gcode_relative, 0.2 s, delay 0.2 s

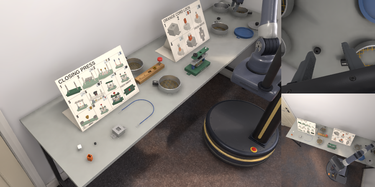R 495 -358 150, 17 -15 -97, -77 60 -22, 54. Base. Camera -298 1497 1060, 50 -51 -71, -71 -70 0

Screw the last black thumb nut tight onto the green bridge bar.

G91 G1 X36.2 Y-6.0 Z-22.3 A2.4 B3.0 C6.7 S53.9
